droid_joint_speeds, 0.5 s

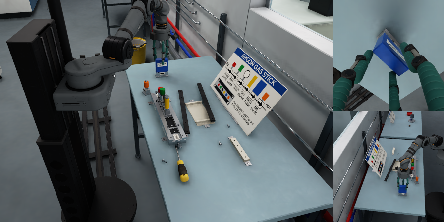R joints -30 -40 61 57 -20 73 -143, 363 541 108, -1 0 -100, 22 -98 0, 62. Torso joints 815. Base. Camera 404 -993 846, -1 81 -59, 100 1 0

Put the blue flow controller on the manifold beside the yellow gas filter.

[0.01, -0.01, 0.07, 0.00, 0.03, -0.08, 0.03, 0.51, 0.000, 0.000, 0.000, 0.000]
